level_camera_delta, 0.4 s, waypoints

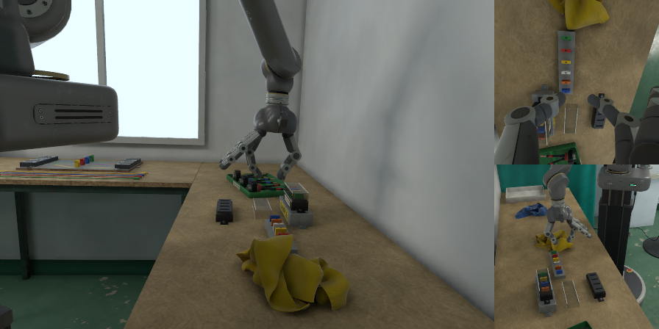R 67 159 834, -6 100 0, -100 -6 -7, 40, tips 0 -32 176, 30 125 157, 0 31 178, -30 125 157. Base. Camera 338, 1 17 99, 100 -3 0

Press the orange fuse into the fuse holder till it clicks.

R525550515500501500499t500500500i500500500m500500500r500500500 B500500500
